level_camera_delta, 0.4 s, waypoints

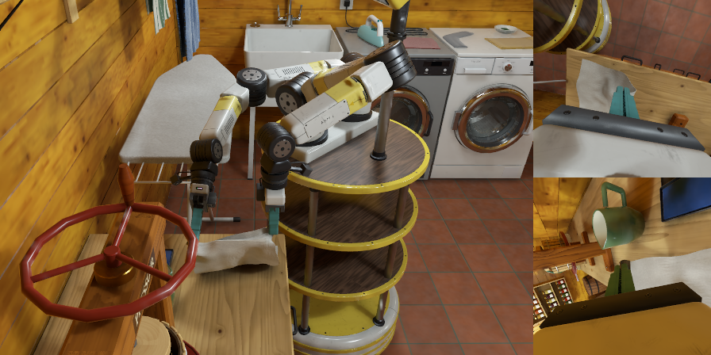R -185 838 1025, -8 61 -79, -6 79 62, 2. L 28 788 1014, 0 100 2, 2 2 -100, 2. Camera 986, 1 53 85, 100 -1 0

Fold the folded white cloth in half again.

R497501473493501502501 L504498472498500499501
